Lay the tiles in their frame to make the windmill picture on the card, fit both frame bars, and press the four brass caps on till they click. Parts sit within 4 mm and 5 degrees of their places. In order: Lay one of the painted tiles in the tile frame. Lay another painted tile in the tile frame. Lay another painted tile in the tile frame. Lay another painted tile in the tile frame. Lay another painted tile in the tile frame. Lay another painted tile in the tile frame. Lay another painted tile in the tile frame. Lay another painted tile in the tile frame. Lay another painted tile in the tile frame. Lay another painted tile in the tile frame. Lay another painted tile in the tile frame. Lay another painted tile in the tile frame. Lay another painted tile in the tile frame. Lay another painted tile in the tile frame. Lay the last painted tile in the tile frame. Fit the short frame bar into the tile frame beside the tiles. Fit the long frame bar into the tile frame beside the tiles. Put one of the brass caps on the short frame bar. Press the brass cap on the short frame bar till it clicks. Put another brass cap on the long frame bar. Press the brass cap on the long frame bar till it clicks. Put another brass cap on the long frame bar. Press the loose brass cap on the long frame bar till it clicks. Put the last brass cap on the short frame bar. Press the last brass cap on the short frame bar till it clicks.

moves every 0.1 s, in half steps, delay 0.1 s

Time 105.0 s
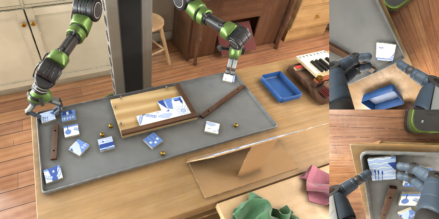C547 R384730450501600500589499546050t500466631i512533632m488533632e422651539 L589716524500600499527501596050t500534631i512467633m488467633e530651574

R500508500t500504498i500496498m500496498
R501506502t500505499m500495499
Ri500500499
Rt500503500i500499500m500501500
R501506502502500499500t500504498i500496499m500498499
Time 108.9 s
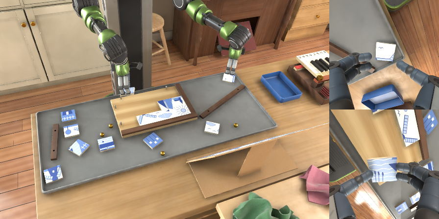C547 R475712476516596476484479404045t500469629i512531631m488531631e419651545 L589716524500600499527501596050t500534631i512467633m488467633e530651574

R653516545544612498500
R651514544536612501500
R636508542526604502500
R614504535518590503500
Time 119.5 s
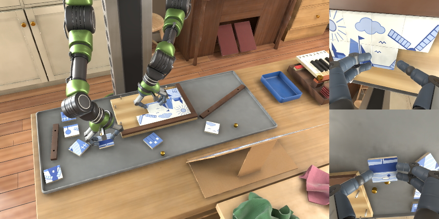C547 R451722416499600499406499466045t500470629i512532631m488532631e427638492 L496721465515599506407516466050t500534631i512467632m488467632e520647551

R501452504 L496472501
R501468502
L501492502
hold
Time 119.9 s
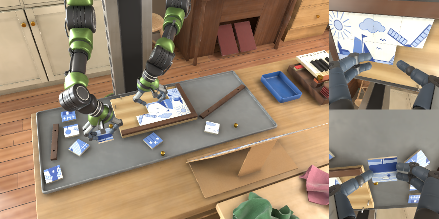C547 R451716416499600499406499466045t500470629i512532631m488532631e427639494 L495718465515599506407516466050t500534631i512467632m488467632e520647551

hold
hold
L508496499498498501500
R501496504 L520494496498492501500
R505496509500502500500 L548492487494478502500
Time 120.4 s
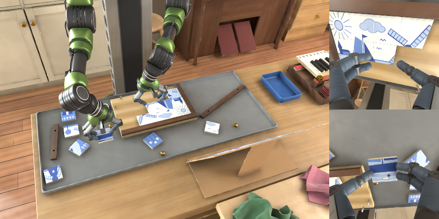C547 R450716416499600499406499466045t500470629i512532631m488532631e426639495 L496718464515599506408516465050t500534631i512467632m488467632e520647552

R514498517 L581490476492464502500
R533498542500504500500 L617492464491450505500
R554498569500504500500 L641494456490440508500
R576498599500506500500 L657496451490434508500
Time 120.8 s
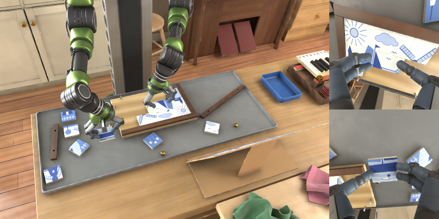C547 R454716421499600499406499467045t500470629i512532631m488532631e428643501 L511716459511599505418512444050t500534631i512467632m488467632e525647552

R591498620500506500500 L660498450490432508500
R600498634 L660498450490432508500
R603498637 L656498450492434507500
R603500637 L641498454494444506500
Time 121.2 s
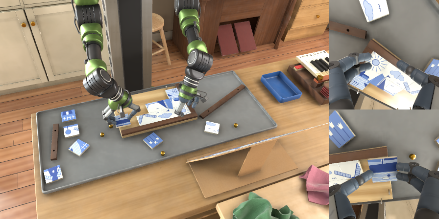C547 R468716438499600499405499470045t500470629i512532631m488532631e429648516 L536716451505600503444505418050t500534631i512467632m488467632e530646548

R603500635502498499500 L618498462496454506500
R603500635502496499500 L580498474497468503500
R601498631 L546496485498482501500
R589498620501494497500
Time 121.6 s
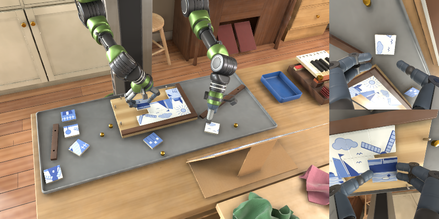C547 R489716465498600500405498469045t500470629i512532631m488532631e427651534 L558716443500600501472501404050t500534631i512467632m488467632e538642540

R574500600 L504498501
R549500568501496497500
R529500539
hold
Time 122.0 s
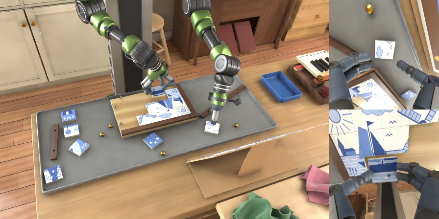C547 R502716482499600500406499466045t500470629i512532631m488532631e425651537 L560716442500600501474501403050t500534631i512467632m488467632e538641539

hold
hold
hold
R499498503
hold
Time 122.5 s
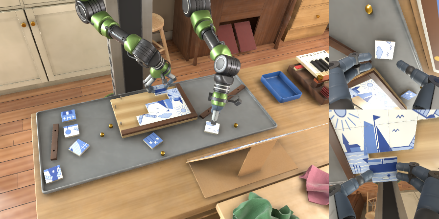C547 R503716483499600500406499466045t500470629i512532631m488532631e425651537 L560716442500600501474501403050t500534631i512467632m488467632e538641540

hold
L498498501
R498500501
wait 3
R498522501497498499500
R498542501
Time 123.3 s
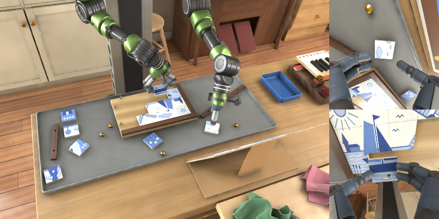C547 R503717483499600500406500466045t500470629i512532631m488532631e425651537 L560716442500600501474501403050t500534631i512467632m488467632e538641539

R496548501
R498540501497500499500
R499528498
R503518495
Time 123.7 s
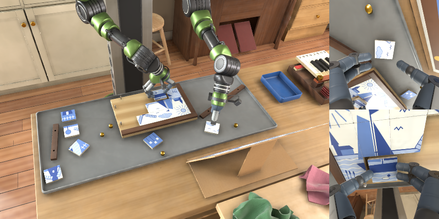C547 R502725483500600499406499465045t500470629i512532631m488532631e426651537 L560716442500600501474501403050t500534631i512467632m488467632e538641539

hold
Rt500508497i500493497m500493497
R498498501501500497500t500503499i500498499m500498499
R498496501504500492500t500499500i500501501m500501501
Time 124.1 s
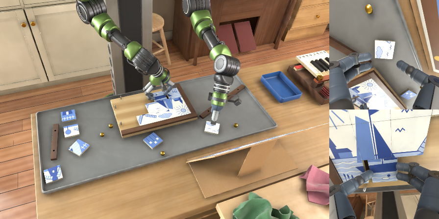C547 R503726482500600499406500466045t500470629i512532631m488532631e426651536 L560716442500600501474501403050t500534631i512467632m488467632e538641539

R496494501507500483500t500498500i500502503m500502503 L498498501
R496492501510500474500
R501496504510498478500m500500501
R510498505
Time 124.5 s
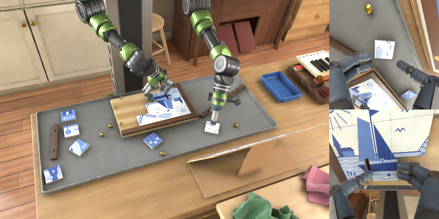C547 R503725482513599504407513466049t500468629i512534634m488534633e425651538 L560716442500600501474501403050t500534631i512467632m488467632e538641539

R514500506
R516500505
R512500505
R505498503
